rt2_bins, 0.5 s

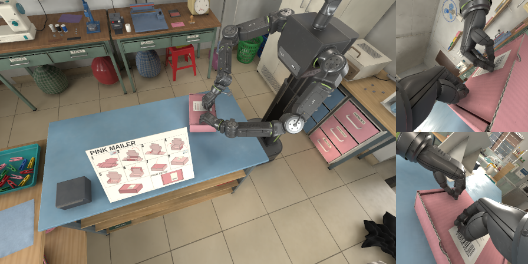R 578 22 904, -2 9 -100, 98 20 0, 0, tips 12 39 99, 20 42 105, 3 38 103, -11 42 102, -23 44 92. L 635 85 903, 33 -48 -81, -45 67 -59, 0, tips 12 -41 103, 18 -44 106, 4 -41 105, -11 -39 102, -23 -40 92. Base. Camera 918 670 1777, -22 -49 -84, -95 32 6

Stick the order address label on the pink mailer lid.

0 124 129 128 128 128 128 255 128 128 128 127 127 128 129 127 128 128 128 128 128 128 128 128 128 128 128 128 128 255 128 128 128 128 128 128 128 128 128 128 128 128 128 128 128 128 128 128
